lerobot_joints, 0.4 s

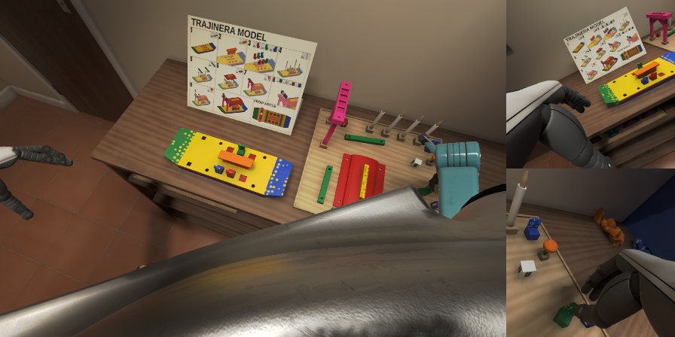R joints -18 14 40 104 -14 -82 70, 173 -610 81, -1 -5 -100, -22 -97 5, 17, tips 15 31 124, 21 63 125, 4 63 125. L joints 2 53 8 113 83 -77 -12, 375 327 263, -16 -25 -96, -84 54 0, 96, tips 15 12 123, 21 -106 124, 4 -106 125. Torso joints 464. Base. Head -17 63. Camera 87 -19 681, 43 -13 -89, -30 -96 0
{"right_j1.pos": -18.0, "right_j2.pos": 14.5, "right_j3.pos": 39.7, "right_j4.pos": 103.8, "right_j5.pos": -13.6, "right_j6.pos": -82.0, "right_j7.pos": 70.3, "right_grip.pos": 17, "right_thumb_x.pos": 14.9, "right_thumb_y.pos": 30.9, "right_thumb_z.pos": 124.2, "right_index_x.pos": 21.5, "right_index_y.pos": 62.8, "right_index_z.pos": 125.3, "right_middle_x.pos": 3.7, "right_middle_y.pos": 62.5, "right_middle_z.pos": 124.9, "left_j1.pos": 1.5, "left_j2.pos": 53.4, "left_j3.pos": 8.3, "left_j4.pos": 112.5, "left_j5.pos": 82.8, "left_j6.pos": -77.3, "left_j7.pos": -11.6, "left_grip.pos": 100, "left_thumb_x.pos": 15.2, "left_thumb_y.pos": 12.0, "left_thumb_z.pos": 123.1, "left_index_x.pos": 21.2, "left_index_y.pos": -105.7, "left_index_z.pos": 124.2, "left_middle_x.pos": 4.1, "left_middle_y.pos": -106.2, "left_middle_z.pos": 125.3, "t1.pos": 464.1, "forward.pos": 0.0, "left.pos": 0.0, "turn_left.pos": 0.0, "pan.pos": -17.2, "tilt.pos": 63.0}

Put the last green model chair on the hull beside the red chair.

{"right_j1.pos": -17.6, "right_j2.pos": 14.5, "right_j3.pos": 38.4, "right_j4.pos": 100.6, "right_j5.pos": -14.4, "right_j6.pos": -79.5, "right_j7.pos": 72.1, "right_grip.pos": 22, "right_thumb_x.pos": 14.8, "right_thumb_y.pos": 28.9, "right_thumb_z.pos": 124.2, "right_index_x.pos": 21.4, "right_index_y.pos": 64.8, "right_index_z.pos": 125.3, "right_middle_x.pos": 3.7, "right_middle_y.pos": 64.5, "right_middle_z.pos": 124.9, "left_j1.pos": 1.5, "left_j2.pos": 53.4, "left_j3.pos": 8.3, "left_j4.pos": 112.5, "left_j5.pos": 82.8, "left_j6.pos": -77.3, "left_j7.pos": -11.6, "left_grip.pos": 100, "left_thumb_x.pos": 15.2, "left_thumb_y.pos": 12.0, "left_thumb_z.pos": 123.1, "left_index_x.pos": 21.2, "left_index_y.pos": -105.7, "left_index_z.pos": 124.2, "left_middle_x.pos": 4.1, "left_middle_y.pos": -106.2, "left_middle_z.pos": 125.3, "t1.pos": 464.3, "forward.pos": -0.2, "left.pos": -0.2, "turn_left.pos": 0.0, "pan.pos": -17.1, "tilt.pos": 62.8}
